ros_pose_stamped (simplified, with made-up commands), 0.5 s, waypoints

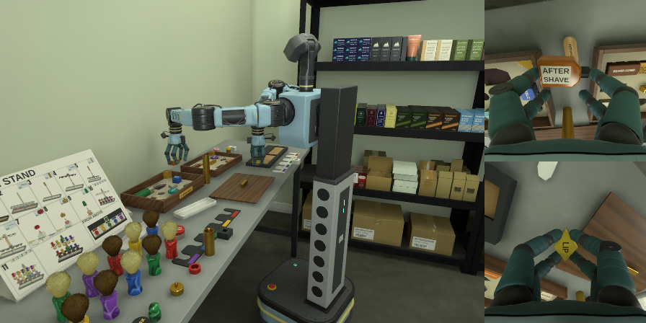R 262 85 77, 0 0 -100, -77 64 0, 8, tips 19 -11 131, 19 13 131, -19 13 131, -19 -13 131. L 545 356 97, 0 0 -100, 18 -98 0, 64, tips 19 39 131, 19 -41 131, -19 -31 131, -19 30 131. Base. Camera -646 1306 553, 61 -74 -30, -77 -63 -1
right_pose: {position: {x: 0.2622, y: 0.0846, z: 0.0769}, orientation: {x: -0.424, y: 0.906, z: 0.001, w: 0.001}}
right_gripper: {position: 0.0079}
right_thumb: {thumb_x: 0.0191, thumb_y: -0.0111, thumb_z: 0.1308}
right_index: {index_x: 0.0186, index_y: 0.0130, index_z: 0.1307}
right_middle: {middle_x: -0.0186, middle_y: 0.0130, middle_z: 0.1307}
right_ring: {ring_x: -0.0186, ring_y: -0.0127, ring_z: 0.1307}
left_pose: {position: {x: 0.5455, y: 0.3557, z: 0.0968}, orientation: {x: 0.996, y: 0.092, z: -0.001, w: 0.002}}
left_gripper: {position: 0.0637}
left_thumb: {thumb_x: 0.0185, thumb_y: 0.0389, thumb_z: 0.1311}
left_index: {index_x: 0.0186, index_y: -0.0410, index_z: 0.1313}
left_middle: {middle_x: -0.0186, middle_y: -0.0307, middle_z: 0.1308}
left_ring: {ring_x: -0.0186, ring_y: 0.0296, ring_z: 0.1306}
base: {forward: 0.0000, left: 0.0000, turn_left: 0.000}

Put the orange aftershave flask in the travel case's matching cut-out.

right_pose: {position: {x: 0.2619, y: 0.0847, z: 0.0770}, orientation: {x: -0.424, y: 0.906, z: 0.001, w: 0.001}}
right_gripper: {position: 0.0000}
right_thumb: {thumb_x: 0.0188, thumb_y: -0.0031, thumb_z: 0.1277}
right_index: {index_x: 0.0196, index_y: -0.0026, index_z: 0.1241}
right_middle: {middle_x: -0.0176, middle_y: -0.0021, middle_z: 0.1238}
right_ring: {ring_x: -0.0176, ring_y: 0.0033, ring_z: 0.1236}
left_pose: {position: {x: 0.5448, y: 0.3554, z: 0.0976}, orientation: {x: 0.996, y: 0.092, z: 0.000, w: 0.002}}
left_gripper: {position: 0.0491}
left_thumb: {thumb_x: 0.0185, thumb_y: 0.0354, thumb_z: 0.1311}
left_index: {index_x: 0.0186, index_y: -0.0345, index_z: 0.1313}
left_middle: {middle_x: -0.0186, middle_y: -0.0348, middle_z: 0.1312}
left_ring: {ring_x: -0.0186, ring_y: 0.0335, ring_z: 0.1311}
base: {forward: -0.0325, left: 0.0898, turn_left: 0.105}
